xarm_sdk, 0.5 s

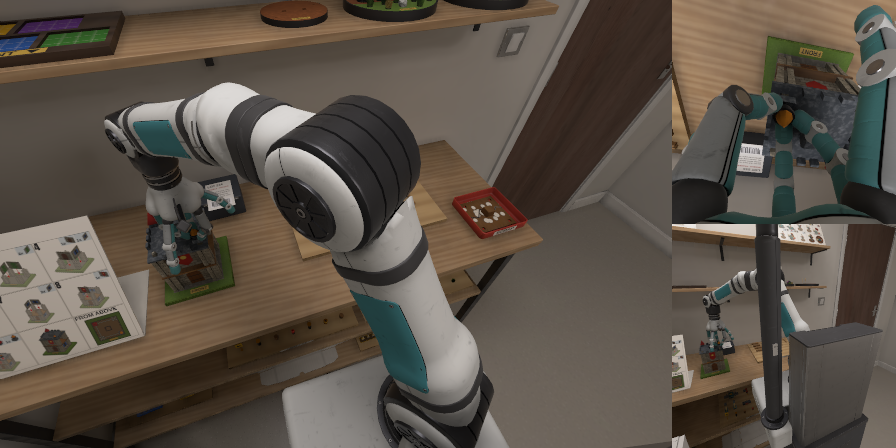R 511 332 195, -1 0 -100, 66 75 0, 14, tips 0 -16 146, 90 -29 145, 9 12 147, -9 12 146, -90 -29 144. Base. Head -18 49. Camera 15 165 716, 62 -20 -76, -30 -95 0
arm.set_servo_cartesian([511.3, 331.6, 195.0, -179.7, -0.7, 138.6])
arm.set_gripper_position(78)
arm.move_thumb(0.0, -16.3, 146.1)
arm.move_index(89.5, -29.3, 145.1)
arm.move_middle(8.6, 12.3, 146.6)
arm.move_ring(-8.5, 11.6, 146.0)
arm.move_little(-90.1, -29.1, 144.4)
base.move(0.0, 0.0, 0.0)
head.move(-17.7, 49.4)

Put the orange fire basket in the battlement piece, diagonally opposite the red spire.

arm.set_servo_cartesian([511.7, 332.2, 182.9, -178.9, -1.1, 140.1])
arm.set_gripper_position(1)
arm.move_thumb(0.0, -8.7, 142.3)
arm.move_index(89.2, -29.1, 145.3)
arm.move_middle(4.6, 5.4, 142.6)
arm.move_ring(-4.8, 6.2, 142.6)
arm.move_little(-89.7, -28.9, 144.6)
base.move(-0.2, -0.2, 0.0)
head.move(-17.5, 49.3)
